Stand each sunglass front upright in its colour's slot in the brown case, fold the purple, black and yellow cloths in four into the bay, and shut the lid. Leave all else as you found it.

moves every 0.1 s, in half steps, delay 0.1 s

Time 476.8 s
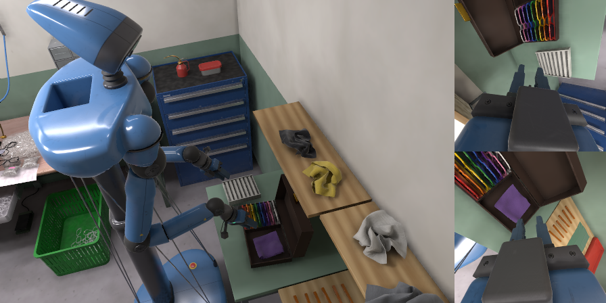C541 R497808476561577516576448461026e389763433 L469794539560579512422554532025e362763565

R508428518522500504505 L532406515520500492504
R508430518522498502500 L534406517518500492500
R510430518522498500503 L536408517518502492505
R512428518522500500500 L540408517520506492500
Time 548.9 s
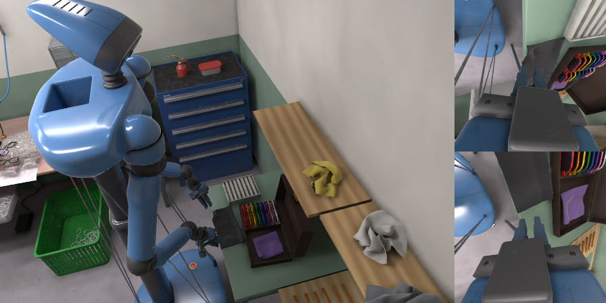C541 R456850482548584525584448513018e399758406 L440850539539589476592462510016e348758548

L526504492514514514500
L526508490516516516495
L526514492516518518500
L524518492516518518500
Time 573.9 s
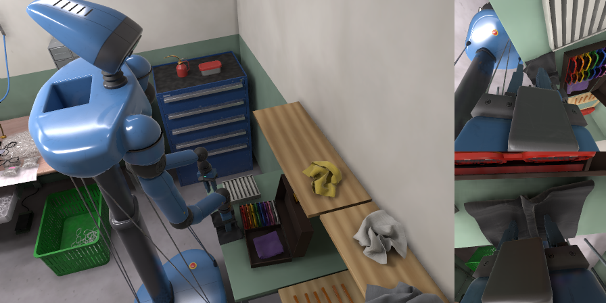C541 R462866519500600499529499404056e426768460 L445840557515596478594479473029e365764540

R498500506
hold
hold
hold
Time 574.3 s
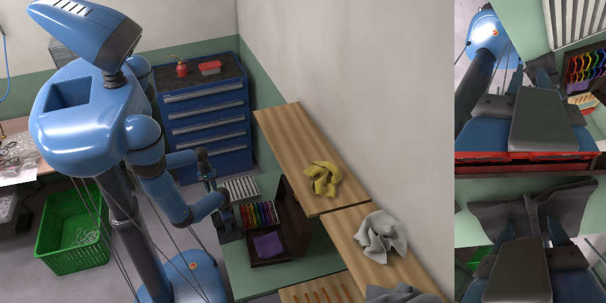C541 R462866520500600499529499404069e426768461 L445840557515596478594479473029e365764540

hold
R500504500
R500506500
R500506500
R500506500
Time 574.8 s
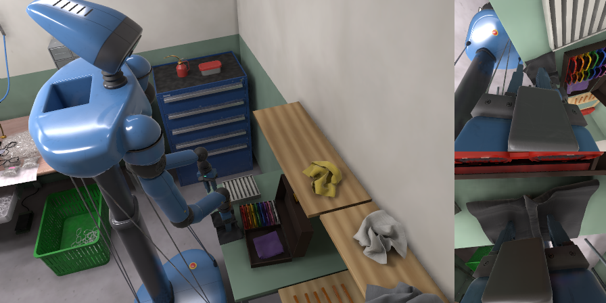C541 R462866520500600500529500404068e426768461 L445840557515596478594479473029e365764540

hold
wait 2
R500506498500500500493
hold
R500506498500500500493
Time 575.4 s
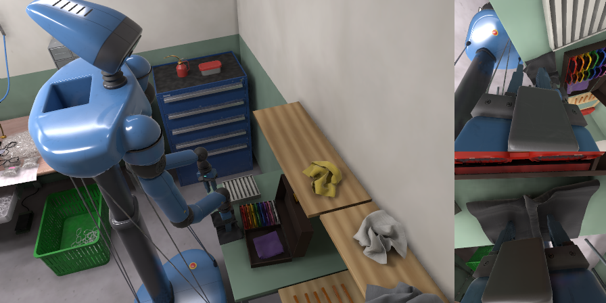C541 R462866520500600500529500404068e426768461 L445840557515596478594479473029e365764540

hold
hold
hold
R500506498498500500493
hold
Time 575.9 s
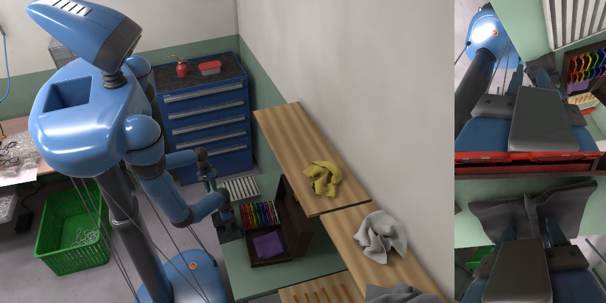C541 R462866521500600500529500404062e427768461 L445840557515596478594479473029e365764540

hold
R500506498500500500504
hold
hold
R498506498500500500494
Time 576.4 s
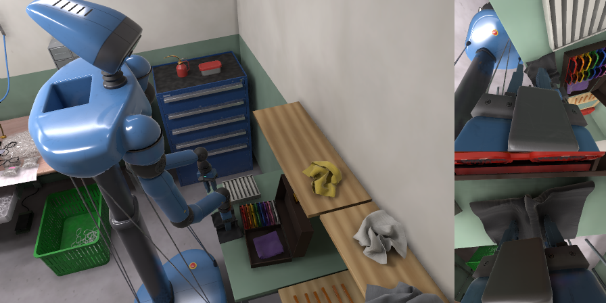C541 R462866521500600500529500404055e427768461 L445840557515596478594479473029e365764540

hold
hold
hold
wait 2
R500506498498500500493
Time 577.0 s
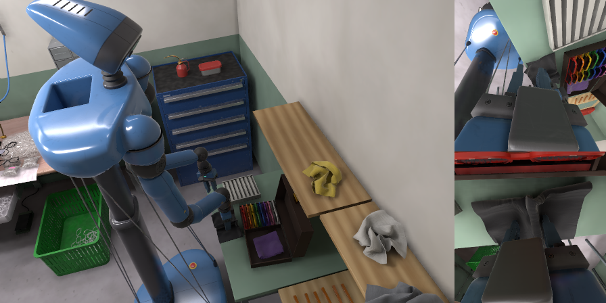C541 R462866521500600500529500404049e426768461 L445840557515596478594479473029e365764540

hold
hold
hold
R498506496500500500494
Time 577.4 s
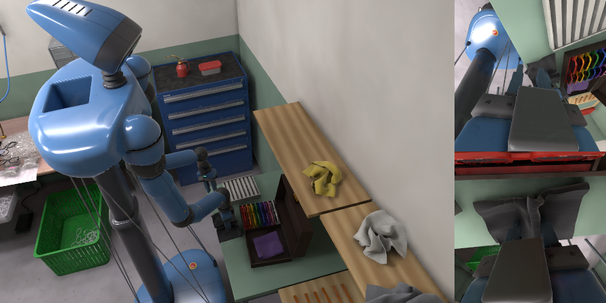C541 R462866521500600500529500404042e427768461 L445840557515596478594479473029e365764540

hold
hold
hold
R498506496498500500494
R500508496
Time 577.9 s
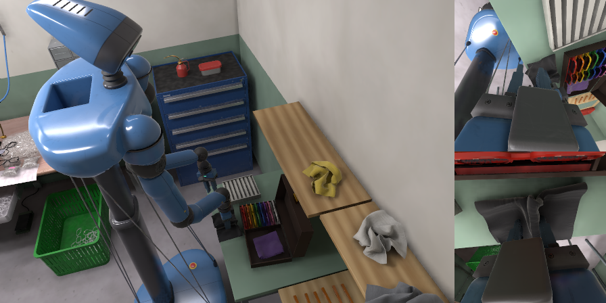C541 R462866521500600500529500404037e426768461 L445840557515596478594479473029e365764540

hold
hold
R500506496500500500493
hold
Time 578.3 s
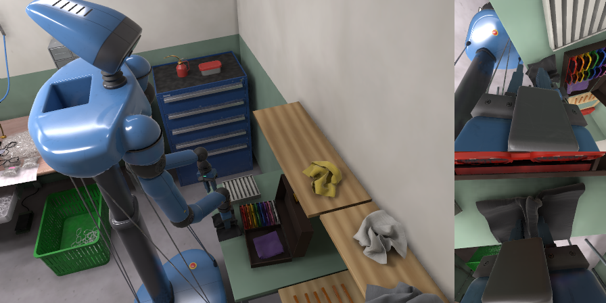C541 R462866521500600500529500404025e427768461 L445840557515596478594479473029e365764540

hold
R498508498
R498508498498500500494
R498506496
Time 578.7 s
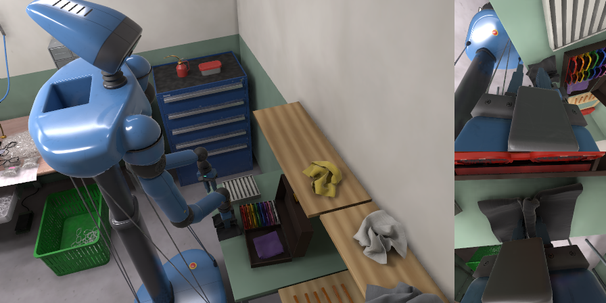C541 R462866521500600500529500404019e427768461 L445840556515596478594479473029e365764540

hold
hold
R498508496500500500493
hold
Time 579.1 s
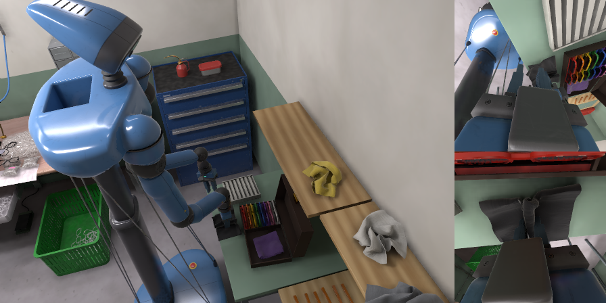C541 R462866521500600500529500404016e427768461 L445840557515596478594479473029e365764540

R500506496
hold
R498506498498500502492
hold
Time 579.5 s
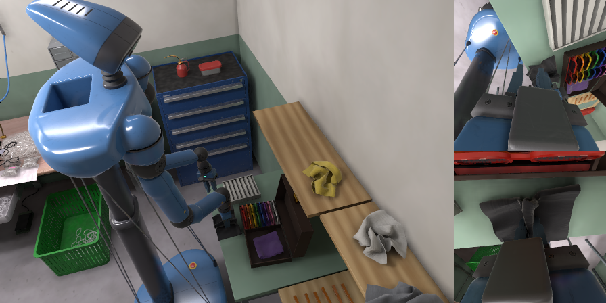C541 R462866521500600500529500404013e427768461 L445840557515596478594479473029e365764540

R500506498500500500500
hold
R498506498500500500494
hold
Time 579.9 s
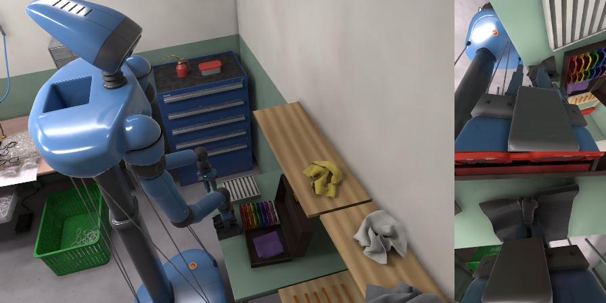C541 R462866520500600500529500404011e427768461 L445840556515596478594479473029e365764540

R498506498500498500495
R498508498500498500495
hold
R498506498
hold
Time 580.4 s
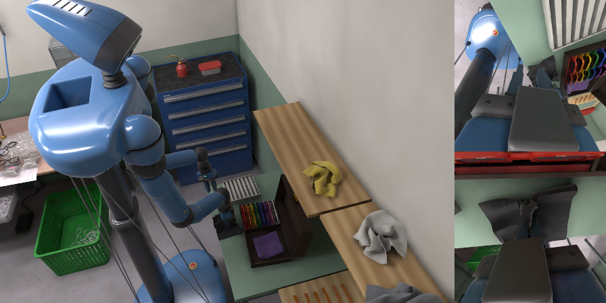C541 R462866520500600500530500404007e426768461 L445840557515596478594479473029e365764540

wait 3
R500504500
R500500500
R500498500
R500496500
hold
R498498498
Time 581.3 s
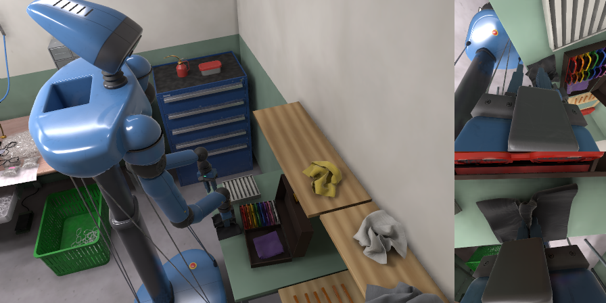C541 R462866521500600500530500405007e426768461 L445840557515596478594479473029e365764540

hold
hold
hold
R502494502
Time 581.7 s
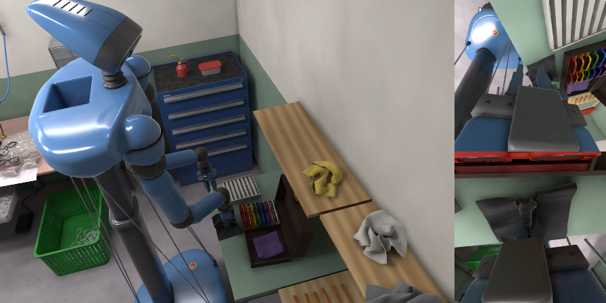C541 R462865520500600500530500405007e426768460 L445840557515596478594479473029e365764540

R500486500
R500482500
R500480500
R500478498
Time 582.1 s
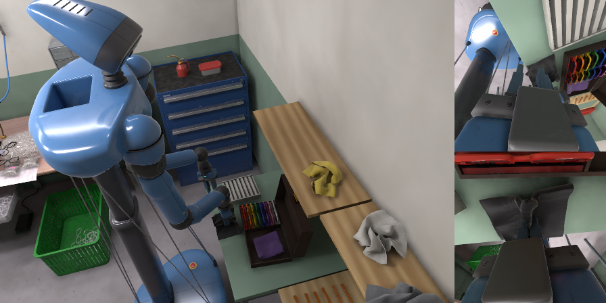C541 R462862521500600500530500405007e425768459 L445840557515596478594479473029e365764540

R500478498
R500478500
R500480500
R500484500
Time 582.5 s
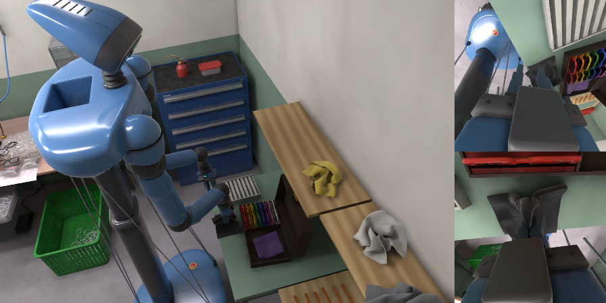C541 R462857520500600500530500405007e424768457 L445840557515596478594479473029e365764540

R500486500
hold
hold
hold
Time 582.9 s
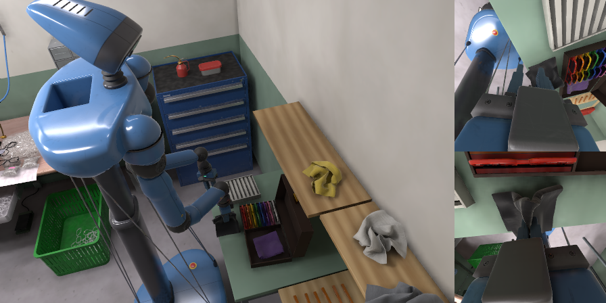C541 R462855520500600500530500405007e424769456 L445840557515596478594479473029e365764540

hold
R500490500
R500480500
R500476498
R500476498
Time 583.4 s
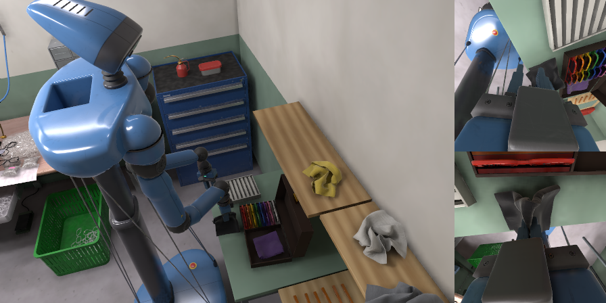C541 R462852520500600500530500405007e423769455 L445840557515596478594479473029e365764540

R500474496
R500470496
R502470494
R504470492
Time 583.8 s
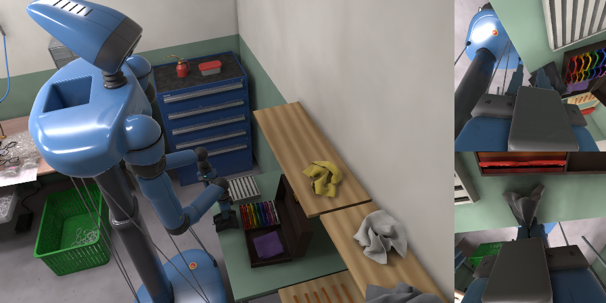C541 R462847520500600500530500405007e422769453 L445840557515596478594479473029e365764540

R504468488
R504468486
R504468482500502500500
R506468480500504500500
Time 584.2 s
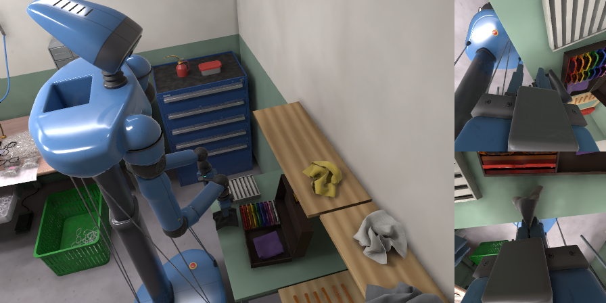C541 R463839517500600500530500404007e420769450 L445840557515596478594479473029e365764540

R508470476502512498500
R510472472506520496500
R509476468508524496500
R509478466508526494500
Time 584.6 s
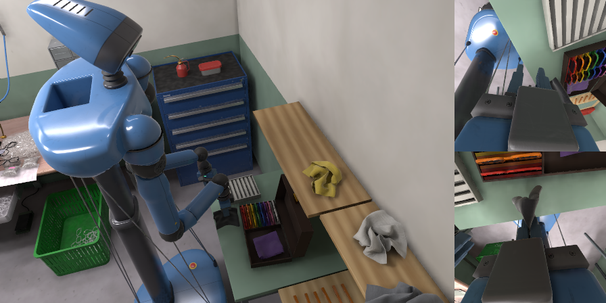C541 R465832511502600503519503402007e416769444 L445840557515596478594479473029e365764540

R511482464508526494500
R513486462508528494500
R515488462508528494500
R515490460508528494500
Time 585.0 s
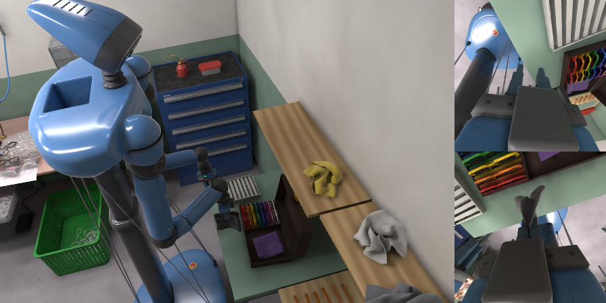C541 R467829504507599508501508400007e411769439 L445840557515596478594479473029e365764540

R521492462508528494500
R529494464508528494500
R535498467508528494500
R540500473508528494500
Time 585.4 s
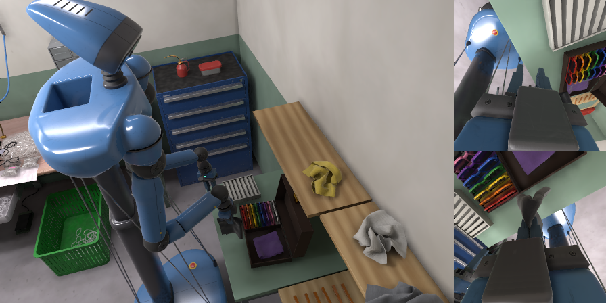C541 R473827494514598513477516404007e404767435 L445840557515596478594479473029e365764540

R542500477508528494500
R544500481508528494500
R548502483508528494500
R548502485508528494500
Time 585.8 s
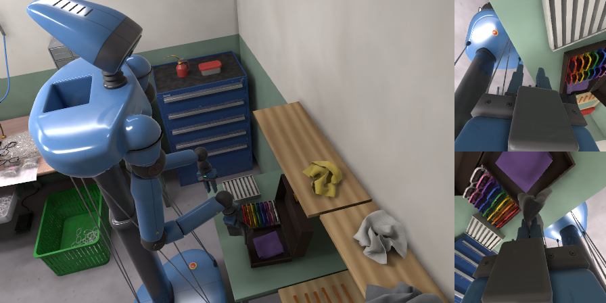C541 R483827489521596516458524412007e403768438 L445840557515596478594479473029e365764540

R546504489508528494500
R546504491508528492500
R548504493508528492500
R546504495508526494500
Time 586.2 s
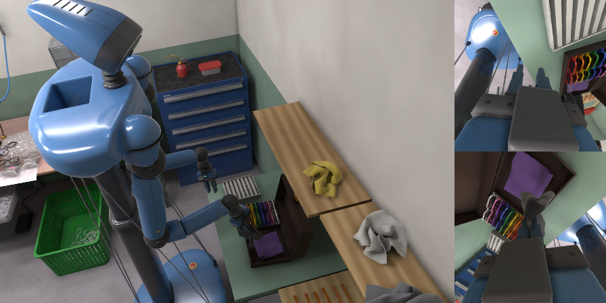C541 R492828487528594516443530423007e405768440 L445840557515596478594479473029e365764540

R544504495508526496500
R546504495508526494500
R544506495508526494500
R542504497508526494500
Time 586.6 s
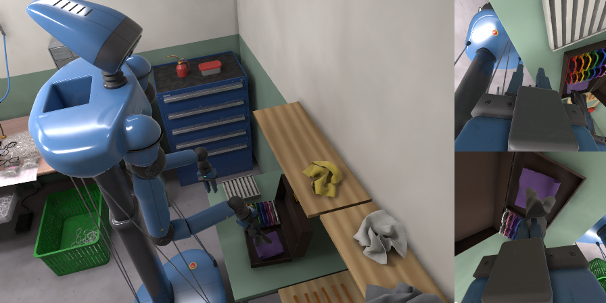C541 R503829486536592516431537438007e410769443 L445840557515596478594479473029e365764540

R540504499508524494500
R540504499506524494500
R538504499506522496500
R538504499508522496500
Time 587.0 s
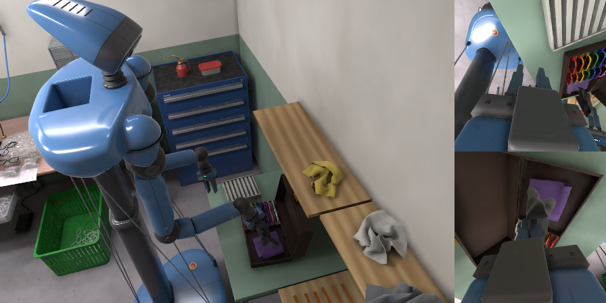C541 R512831486542590513422544455007e415769445 L445840557515596478594479473029e365764540

R536504499506522496500
R534504499506520496500
R532504499506518496500
R530504499506518496500
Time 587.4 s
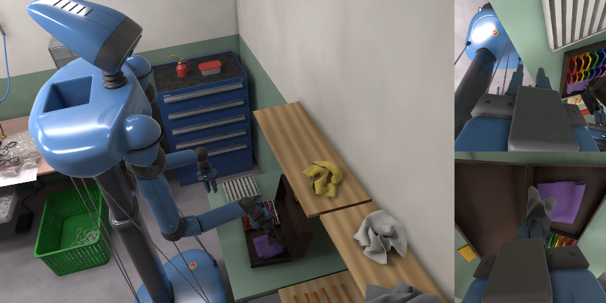C541 R520832486547588511417548470007e420769448 L445840557515596478594479473029e365764540

R528504502506516496500
R526504502504516496500
R524502500504514496500
R520502500504512498500
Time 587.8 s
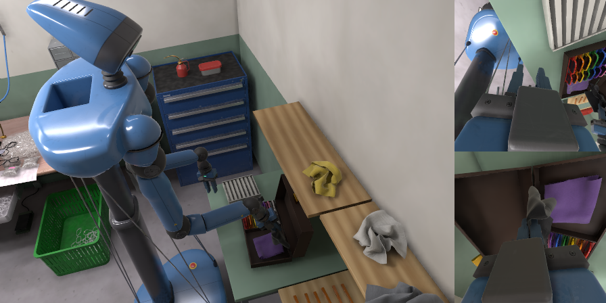C541 R527833486551586507416552485007e425769450 L445840557515596478594479473029e365764540

R510500500502508498500
hold
R498500500
R500500500
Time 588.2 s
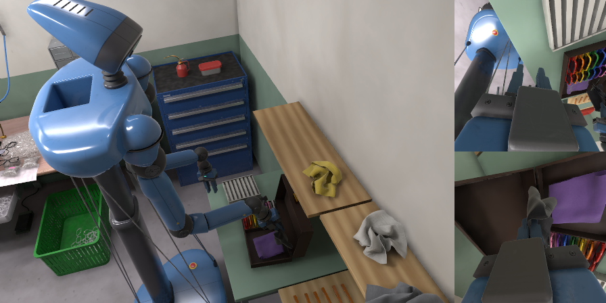C541 R529833486552585506416553489007e426769451 L445840557515596478594479473029e365764540

hold
hold
hold
hold
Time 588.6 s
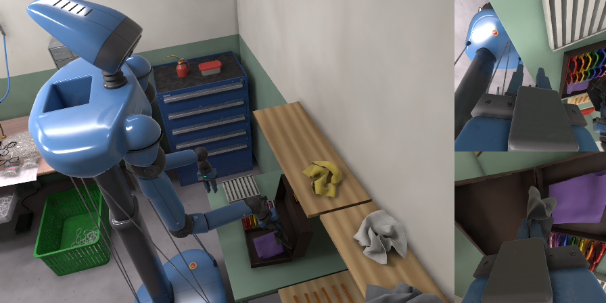C541 R529833486552585506416553489007e427769451 L445840557515596478594479473029e365764540

hold
hold
hold
R506500500500500498500
R512500502502500494500
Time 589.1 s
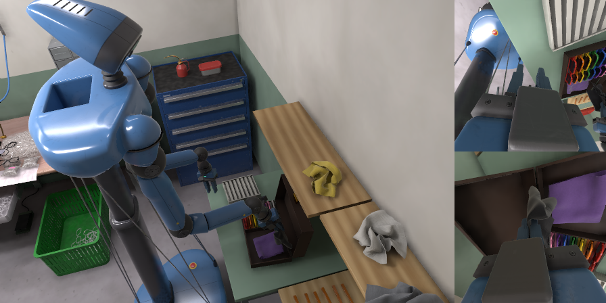C541 R529833486553585506416553489007e427769451 L445840557515596478594479473029e365764540

R514502502502500494500
R516502502500500494500
R518502502500500492500
R518502504502500492500
